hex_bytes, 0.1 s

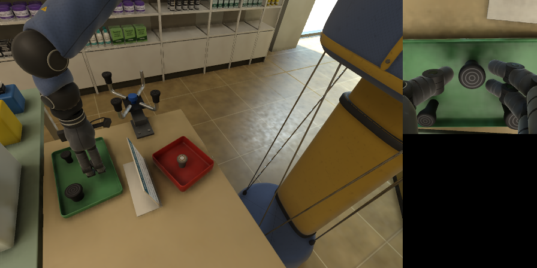R -304 562 394, 0 100 0, 46 0 -89, 47, tips 0 -35 177, 15 34 178, -15 34 178. Base. Camera 1457, 6 72 69, 100 -8 0

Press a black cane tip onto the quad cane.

802800827800800800C25800800800800800800800800800800800800
